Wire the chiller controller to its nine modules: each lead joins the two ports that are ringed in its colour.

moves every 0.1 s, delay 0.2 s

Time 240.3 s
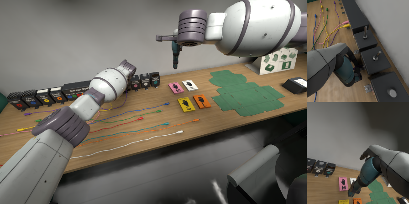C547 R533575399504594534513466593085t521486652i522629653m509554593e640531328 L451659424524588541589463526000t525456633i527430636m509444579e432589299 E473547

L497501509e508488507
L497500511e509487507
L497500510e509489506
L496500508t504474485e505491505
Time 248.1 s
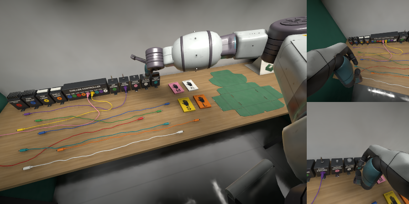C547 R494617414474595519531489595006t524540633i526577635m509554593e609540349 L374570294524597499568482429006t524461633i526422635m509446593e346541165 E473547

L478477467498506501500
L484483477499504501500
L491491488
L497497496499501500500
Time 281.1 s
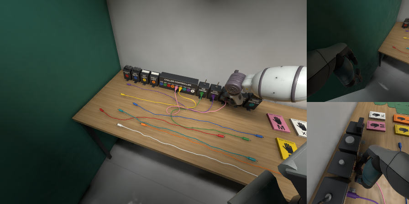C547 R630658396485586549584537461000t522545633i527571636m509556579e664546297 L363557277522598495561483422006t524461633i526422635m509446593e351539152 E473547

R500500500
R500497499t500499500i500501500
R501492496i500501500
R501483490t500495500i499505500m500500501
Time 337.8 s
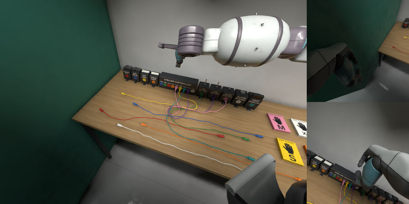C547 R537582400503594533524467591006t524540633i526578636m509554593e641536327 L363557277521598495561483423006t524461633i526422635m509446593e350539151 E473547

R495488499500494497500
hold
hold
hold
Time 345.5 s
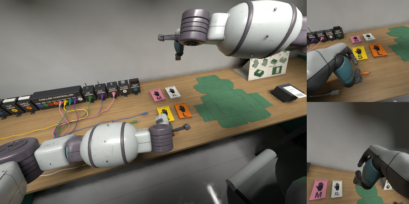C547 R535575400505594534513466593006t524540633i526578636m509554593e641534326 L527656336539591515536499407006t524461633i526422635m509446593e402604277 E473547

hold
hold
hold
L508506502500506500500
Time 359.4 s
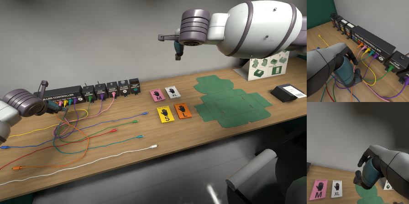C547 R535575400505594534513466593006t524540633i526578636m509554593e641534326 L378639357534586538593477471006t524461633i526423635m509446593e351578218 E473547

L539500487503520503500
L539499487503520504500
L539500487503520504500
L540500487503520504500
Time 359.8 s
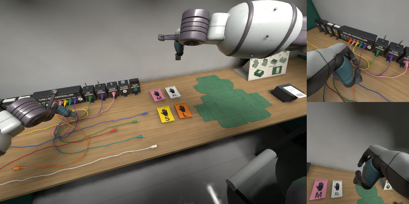C547 R535575399505594534513466593006t524540633i526578636m509554593e641534326 L395640351538587532582484445006t524461633i526423635m509446593e350577213 E473547

L540500487502520504500
L540500486502520504500e499496498
L540500487503520503500e499496499
L540502487503520503500e500498501
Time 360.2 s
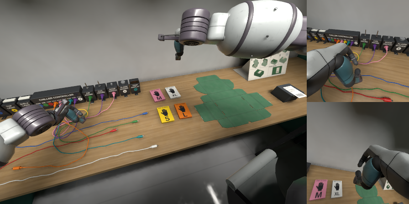C547 R535575400505594534513466593006t524540633i526578636m509554593e641534326 L412640345540589524564492424006t524461633i526423635m509446593e350577211 E473547

L540506487503520504500
L539514489502518504500
L536524491502516503500
L527533495501510501500
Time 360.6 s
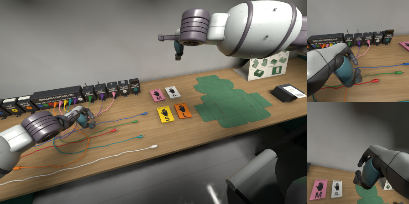C547 R535575400505594534513466593006t524540633i526578636m509554593e641534327 L430644339540590515539499408006t524461633i526423635m509446593e350578213 E473547

L515538499501505500500e508519506
L508534501e507516505
L504525501
L502513501
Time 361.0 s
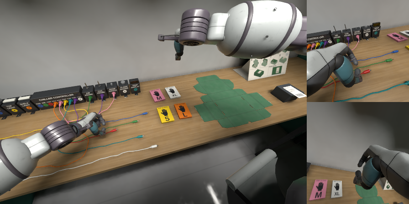C547 R535575399505594534513466593006t524540633i526578636m509554593e641534326 L436656338540591514532500405006t524461633i526423635m509446593e353585215 E473547

hold
hold
hold
L503502501500499500500
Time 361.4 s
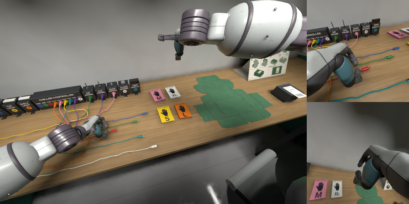C547 R535575400505594534513466593006t524540633i526578636m509554593e641534326 L437660338540590514532500405006t524461633i526423635m509446593e354587216 E473547

L507504501
L513507502500498500500
L515509502500497500500
L515511502
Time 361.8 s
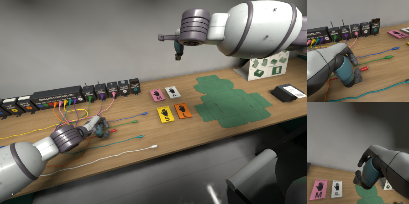C547 R535575400505594534513466593006t524540633i526578636m509554593e641534326 L439661339540590515534500406006t524461633i526423635m509446593e355590217 E473547

L511511502500498500500
L506511501
L502510500
L500507500
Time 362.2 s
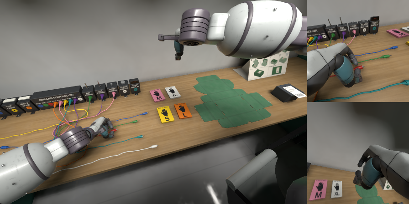C547 R535575400505594534513466593006t524540633i526578636m509554593e641534326 L444666340540590515537500407006t524461633i526423635m509446593e358595219 E473547

L500505500e500500502
hold
L500503500
hold
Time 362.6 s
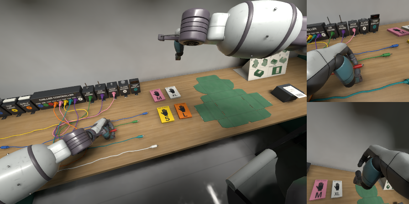C547 R535575399505594534513466593006t524540633i526578636m509554593e641534327 L444667340540590516536500407005t525460633i526423635m509446593e358596220 E473547

hold
Lt499501501
Lt499498501i500503500
Lt499496500i500505500
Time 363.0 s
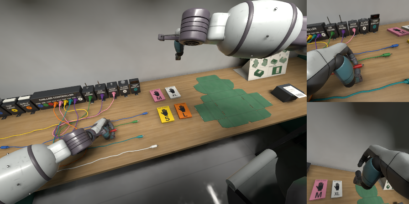C547 R535575399505594534513466593006t524540633i526578636m509554593e641534327 L444667340540590515536500407005t525460633i526423635m509446593e358595220 E473547

hold
Li501505500
Lt499501501i500501500
Lt500497499i501504498m500500499
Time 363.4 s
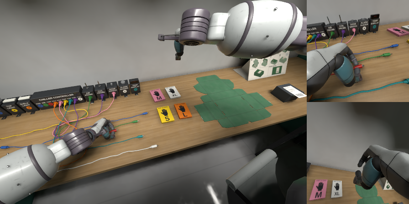C547 R535575399505594534513466593006t524540633i526578636m509554593e641534326 L444667340540590515536500407001t525458633i527427636m509446593e358596220 E473547

Lt501492497i502508496m500501496
Lt501489495i502511494
L500502500t501490496m500500496
Lm500500496
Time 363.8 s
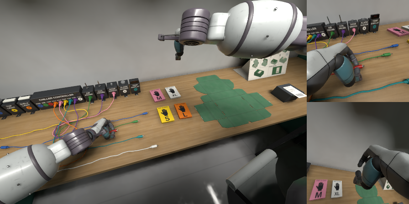C547 R535575399505594534513466593006t524540633i526578636m509554593e641534326 L444667340540590515536500407000t525457632i528429635m509447589e358596220 E473547

Lm500500496
Lt501490496m500500496
Lm500500496
hold
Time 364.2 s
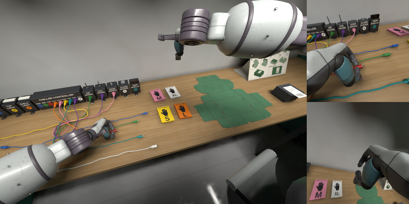C547 R535575399505594534513466593006t524540633i526578636m509554593e641534326 L444667340540590516536500407000t525457632i527430635m509446585e359596220 E473547

L500499500m500500496
L500495500
L500487500t501491497i502508496m500499498
L500480500t500495498i501505498m500498498
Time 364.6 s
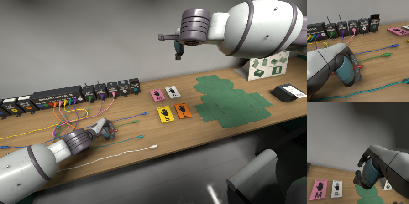C547 R535575399505594534513466593006t524540633i526578636m509554593e641534326 L444667340540590515537500407000t525457632i527430635m509446580e358595219 E473547

L500475500t500496499
L500472500i500505498e494485503
L500476500e495486503
hold
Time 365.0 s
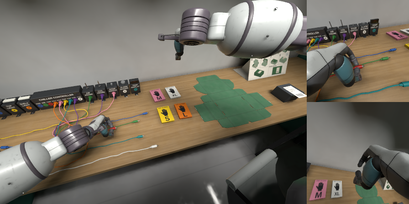C547 R535575399505594534513466593006t524540633i526578636m509554593e641534326 L444657340540590516537500407000t524457633i527429635m509444578e357591220 E473547

L500498500
hold
hold
hold
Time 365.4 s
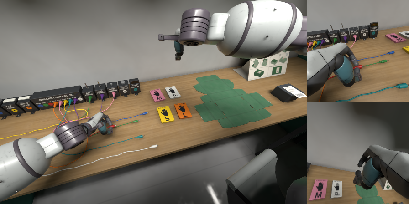C547 R535575399505594534513466593006t524540633i526578636m509554593e641534326 L444654340540590515537500407000t524457633i527429635m509444578e356589220 E473547

L492492501499497500500
L483483503499493499500
L472472505499489497500t501495498
L466467505498486496500e491482491
L461462506497484496500e490478492
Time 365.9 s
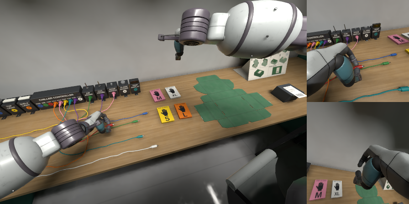C547 R535575399505594534513466593006t524540633i526578636m509554593e641534326 L440650341540590517542499409000t524457633i527429635m509444578e354587218 E473547

L461461506497484497500e491478493
L462462506497484497500t501494497i501506497e492480494
L462461507498484496500t501493497i501507497e493481495
L460464507498483496500t501491496i502508496e494482495
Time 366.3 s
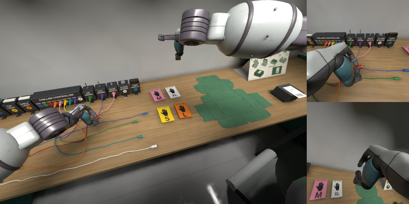C547 R535575400505594534513466593006t524540633i526578636m509554593e641534326 L424634343540589523561493421000t524457633i527429635m509444578e350578215 E473547

L457465507498483496500i502509495e495483496
L455470508498483496500e496485497
L453477508498482496500t501491496e496488497
L451483508498481496500t501492496i501508496
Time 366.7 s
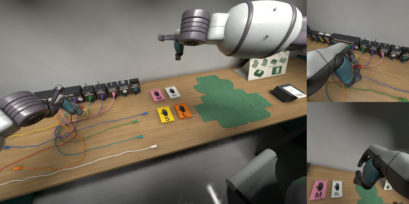C547 R535575400505594534513466593006t524540633i526578636m509554593e641534326 L407619346539587530577486438000t524457633i528430635m509444578e348571213 E473547

L449492508498481496500t501491496i501509496
L448503509499482496500t502490495i502510495
L448512509500483497500t502491496i502509495e500502498
L451521508500484497500t502490496i502510495e501505499
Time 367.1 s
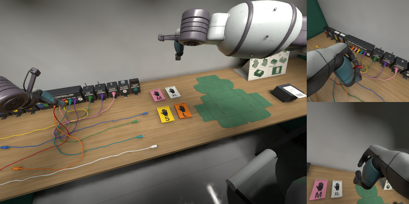C547 R535575400505594534513466593006t524540633i526578636m509554593e641534326 L386614350536585538590479461000t524457633i527430635m509444578e347569211 E473547

L454526508501485497500e502508500
L457532508501486497500t501489495e503512501
L458535507501487498500e504513503
L459537507501487498500e504514504
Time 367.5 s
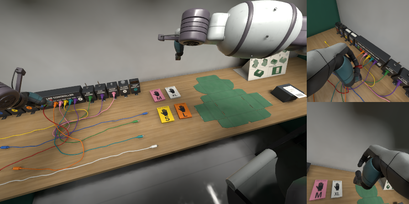C547 R535575400505594534513466593006t524540633i526578636m509554593e641534326 L366622354532583546595474481000t524457633i528430635m509444578e348572211 E473547

L459537507502487498500e505513506
L461538507501488498500
L463536509500487498500
L469538513498486497500
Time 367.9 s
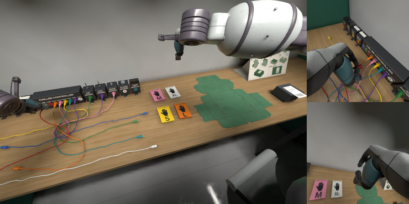C547 R535575399505594534513466593006t524540633i526578636m509554593e641534326 L349637357526581552596470498000t524457633i528430635m509444578e350577214 E473547

L476538518496486496500
L484535524494485495500e517513545
L491531527492486495500
L496518525492489496500
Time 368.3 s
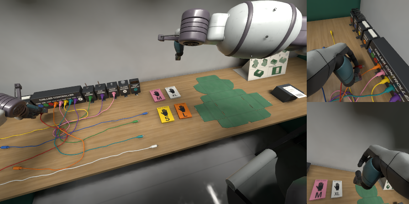C547 R535575400505594534513466593006t524540633i526578636m509554593e641534327 L336652363521582553592465517000t524457633i528430635m509444578e355584227 E473547

L497506519494493498500
L498500512
L499500507
L499500504t501493497i501507497
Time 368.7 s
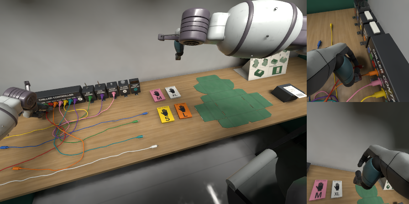C547 R535575399505594534513466593006t524540633i526578636m509554593e641534326 L334659371519586548587462533000t524457633i528430635m509444578e362585241 E473547

L499500503500499500500t501496498i500504498
hold
hold
hold
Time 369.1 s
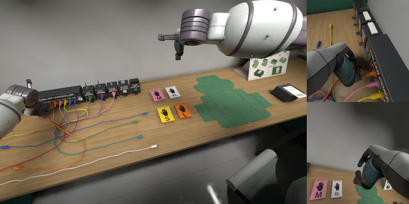C547 R535575399505594534513466593006t524540633i526578636m509554593e641534326 L333659373519586548586462534000t524457633i527429636m509444578e363585243 E473547

hold
L499500507500502500500
L497500514499503500500
L497500516
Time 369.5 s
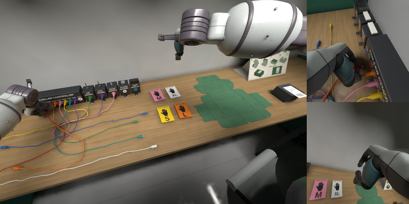C547 R535575399505594534513466593006t524540633i526578636m509554593e641534326 L333658373519586548586462534000t524457633i527429636m509444578e363585244 E473547

L498500512
L498500507
L498499505
hold
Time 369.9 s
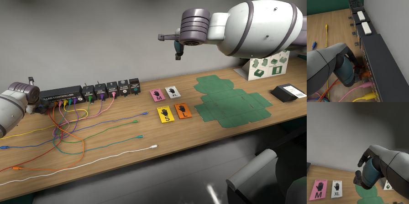C547 R535575399505594534513466593006t524540633i526578636m509554593e641534326 L332659378520586547587463532000t524457633i527429636m509444578e366585249 E473547

hold
L500500501t501494498i501506497
Lt501495498i501505497
L500500501t501493497i501507496m500500501
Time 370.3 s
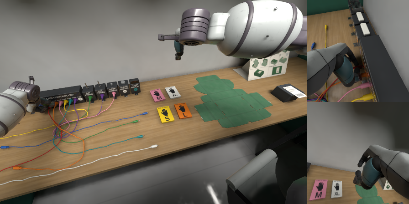C547 R535575399505594534513466593006t524540633i526578636m509554593e641534326 L332658380520586547587463532000t524457633i527429635m509444578e366585250 E473547

Lt502487494i502512493m500500502
L500500502t503480490i504518489
L499500504t504476487i505522486
L499500505t505474485i506524484m500500499
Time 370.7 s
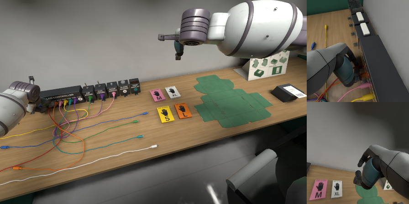C547 R535575399505594534513466593006t524540633i526578636m509554593e641534326 L332658380520586547587463532000t523457633i527430635m509444580e366585251 E473547

hold
Lt505475485
Li506525483
hold
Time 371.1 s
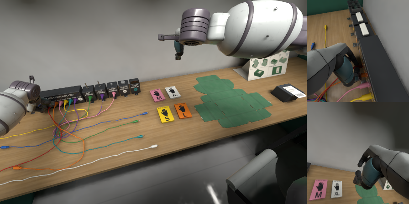C547 R535575399505594534513466593006t524540633i526578636m509554593e641534327 L332658381520586547587463532000t523455633i527429635m509444579e367585252 E473547

L499501503
L498501505
L497500507
L497500509
L498501510
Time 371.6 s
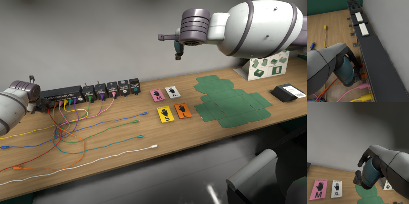C547 R535575400505594534513466593006t524540633i526578636m509554593e641534327 L331658381520586547587463532000t523456633i527429635m509444579e367585253 E473547

L498501510
L497500508
Le503495507
L497500507
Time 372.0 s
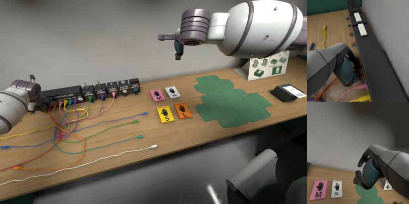C547 R535574400505594534513466593006t524540633i526578636m509554593e641534327 L331658383520586547587463532000t522455632i527429636m509444579e368585255 E473547

hold
hold
L499500503t503487493i503514492
L499500500t501500500i500501500
L500500500t500501500i500499500
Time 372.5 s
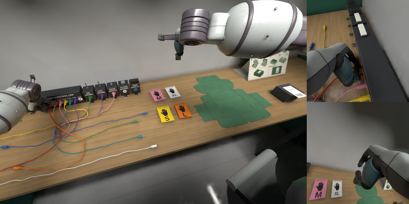C547 R535575400505594534513466593006t524540633i526578636m509554593e641534327 L331658383519586547587463532000t522455633i527429636m509444579e368584254 E473547

L500500500t500501500
L500497499i500499500
L499492496t500501500i500499500
L498483490t500505500i499495500m500500501
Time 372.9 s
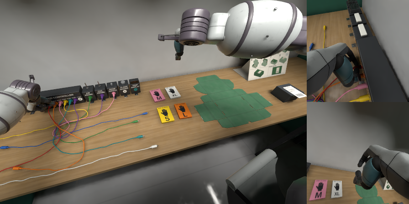C547 R535575399505594534513466593006t524540633i526578636m509554593e641534326 L331658382519586547587463532001t521457633i527428636m509444579e367584253 E473547

L500475484t501504500i499494499m500501506
L507467475500501500500t502502500i499496499m500502509e478487469
L517465470500503500500i500499500m500502509e476486462
L530471472501508501500m500500507e479490461
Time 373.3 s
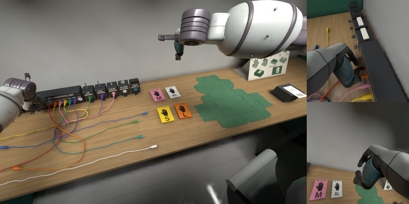C547 R535575399505594534513466593006t524540633i526578636m509554593e641534326 L331650377519586547587463532006t522461633i526423635m509445582e362581245 E473547

L542481479502514502500t501500500m500499505e485496466
L548491487502518503500e490499473
L549497492502519503500e493501480
L549501495502519503500e495503484
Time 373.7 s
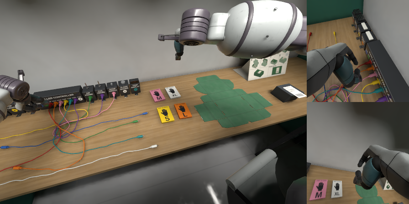C547 R535575400505594534513466593006t524540633i526578636m509554593e641534327 L344640367523586546592465519006t524461633i526423636m509446591e355578231 E473547

L549501495503519503500m500500501e497503486
L549500495503520503500e497502488
L548499495503520503500e498501491
L549502494503519503500e499503493
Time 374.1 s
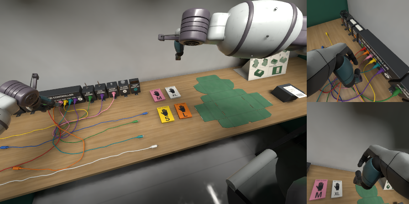C547 R535575400505594534513466593006t524540633i526578636m509554593e641534326 L365640364530586542595471493006t524461633i526423636m509446593e353579225 E473547

L548499496503519503500e499502494
L548501495502519503500e500503497
L548501496503519503500e500503499
L548500496503519503500e501502500
